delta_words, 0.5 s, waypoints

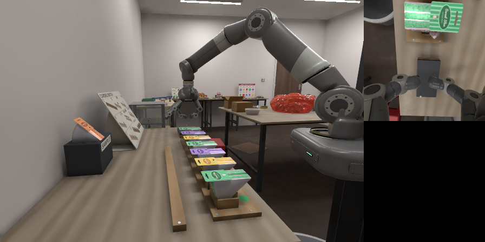R 33 178 1006, -1 100 -1, -99 -1 -13, 12, tips 0 -19 158, 30 125 157, 0 17 160, -30 124 157. Base. Camera 1071, 0 19 98, 100 1 0

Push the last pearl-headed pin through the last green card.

R left 10 down 35 away 99 tipaway 0 open 1t500500500i500500500m500500500r500500500
